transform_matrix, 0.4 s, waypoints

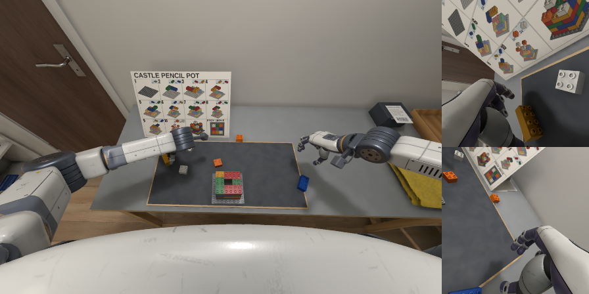R 426 -337 141, 0 0 -100, 87 49 -1, 55, tips 14 12 125, 24 81 126, 6 82 125, -10 40 66, -22 39 59. L 493 224 61, -20 36 -91, -87 -49 0, 61, tips 15 5 125, 15 -98 125, 6 -44 74, -10 -40 66, -22 -39 60. Base. Head -1 58. Camera 119 -1 697, 53 -1 -85, -2 -100 0
right matrix: -0.493 0.870 -0.004 0.426 0.870 0.493 -0.003 -0.337 -0.001 -0.005 -1.000 0.141; gripper: 0.055; thumb: 0.014 0.012 0.125; index: 0.024 0.081 0.126; middle: 0.006 0.082 0.125; ring: -0.010 0.040 0.066; little: -0.022 0.039 0.059
left matrix: 0.442 -0.874 -0.203 0.493 -0.797 -0.486 0.359 0.224 -0.413 0.003 -0.911 0.061; gripper: 0.061; thumb: 0.015 0.005 0.125; index: 0.015 -0.098 0.125; middle: 0.006 -0.044 0.074; ring: -0.010 -0.040 0.066; little: -0.022 -0.039 0.060
base: 0.000 0.000 0.000
head: -0.020 1.010

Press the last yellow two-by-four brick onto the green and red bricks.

right matrix: -0.493 0.870 -0.003 0.425 0.870 0.493 -0.002 -0.337 0.000 -0.004 -1.000 0.142; thumb: 0.014 0.011 0.125; index: 0.024 0.082 0.126; middle: 0.006 0.081 0.125; ring: -0.010 0.040 0.065
left matrix: 0.387 -0.874 -0.294 0.497 -0.697 -0.486 0.527 0.218 -0.604 0.001 -0.797 0.053; gripper: 0.060; thumb: 0.015 0.006 0.125; index: 0.015 -0.099 0.125; little: -0.021 -0.039 0.059
